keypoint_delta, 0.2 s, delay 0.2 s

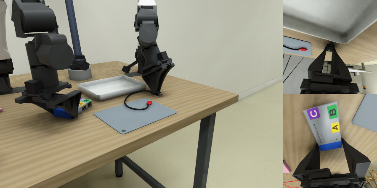R -210 250 537, 4 100 -1, 93 -4 -37, 71. L 52 249 720, 36 88 -31, 66 -1 75, 19. Camera 263, 0 34 94, 100 -1 0

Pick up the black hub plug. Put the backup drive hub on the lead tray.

R492499477518493548517494546 L500500500493500493507500508
